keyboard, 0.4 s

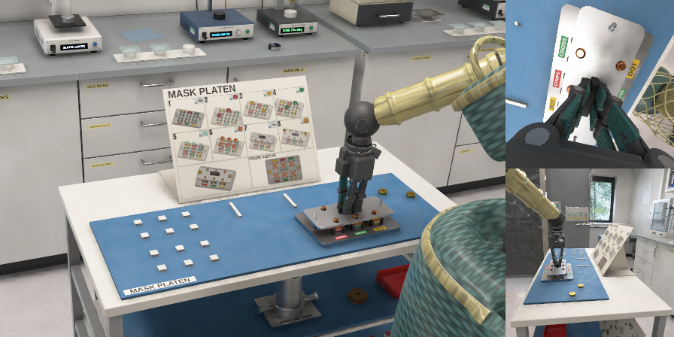R 294 894 1558, -1 100 0, 43 0 -90, 12. Camera 963, 3 46 89, 100 -6 0

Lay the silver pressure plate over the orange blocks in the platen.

> a1 f2 w1 z18
